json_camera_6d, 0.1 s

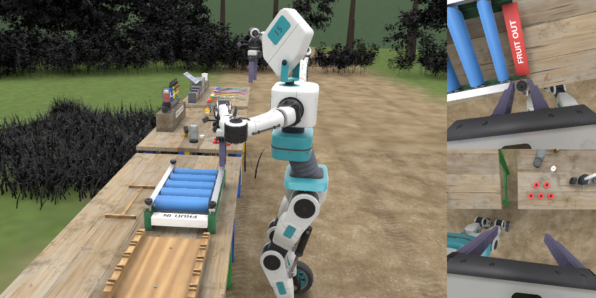R 170 -407 2329, -1 96 29, 22 -28 93, 128. L -4 61 1849, -2 96 29, 13 -29 95, 37. Base. Camera 721, 1 -96 -29
{"right": {"position": [0.170, -0.407, 2.329], "rotation": [-0.975, -0.079, 0.209, 0.223, -0.283, 0.933], "gripper": 0.128}, "left": {"position": [-0.004, 0.061, 1.849], "rotation": [-0.992, -0.054, 0.118, 0.128, -0.289, 0.949], "gripper": 0.037}, "base": [0.000, 0.000, 0.000]}

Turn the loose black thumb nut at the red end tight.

{"right": {"position": [0.170, -0.407, 2.329], "rotation": [-0.975, -0.078, 0.209, 0.222, -0.283, 0.933], "gripper": 0.128}, "left": {"position": [-0.004, 0.061, 1.849], "rotation": [-0.942, 0.083, -0.326, -0.336, -0.281, 0.899], "gripper": 0.037}, "base": [0.000, 0.000, 0.000]}
